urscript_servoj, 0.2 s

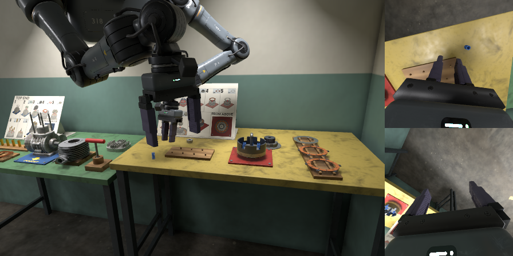R joints 39 -17 -2 67 -34 -109 -144, 603 -45 275, 2 3 -100, 15 -99 -3, 94. L joints 21 55 -90 129 -31 -59 -126, 142 136 92, 8 -19 -98, -93 -38 0, 30. Torso joints 590. Base. Camera 1041 -244 431, -84 46 -29, 49 87 -4
servoj([0.6878, -0.2896, -0.0270, 1.1609, -0.5922, -1.8980, -2.5212]) # right
rq_move(0) # right
servoj([0.3671, 0.9537, -1.5756, 2.2527, -0.5484, -1.0274, -2.2050]) # left
rq_move(173) # left
set_torso([0.590])
set_base([0.000, 0.000, 0.0000])

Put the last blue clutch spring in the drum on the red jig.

servoj([0.3487, 0.8336, -1.6467, 2.2091, -0.4906, -1.1090, -2.2990]) # left
